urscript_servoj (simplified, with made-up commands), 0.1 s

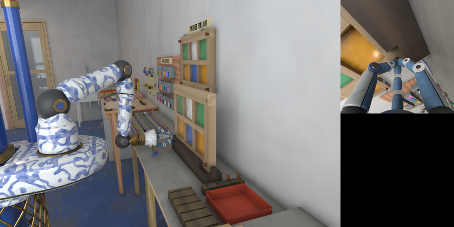R joints -34 66 -2 127 26 -95 -107, 549 184 878, 99 13 -10, -16 90 -41, 0, tips 0 -6 146, 7 5 147, -6 5 147. Torso joints 565. Base. Camera 231 -914 1263, 27 94 -22, 96 -29 -4
servoj([-0.5983, 1.1595, -0.0378, 2.2119, 0.4466, -1.6598, -1.8599])
rq_move(255)
set_thumb([0.000, -0.006, 0.146])
set_index([0.007, 0.005, 0.147])
set_middle([-0.006, 0.005, 0.147])
set_torso([0.565])
set_base([0.000, 0.000, 0.0000])

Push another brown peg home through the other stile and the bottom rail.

servoj([-0.5989, 1.1230, -0.0350, 2.2908, 0.4528, -1.6558, -1.8491])
rq_move(235)
set_thumb([0.000, -0.019, 0.146])
set_index([0.016, 0.009, 0.146])
set_middle([-0.016, 0.009, 0.146])
set_base([0.000, 0.000, -0.0006])
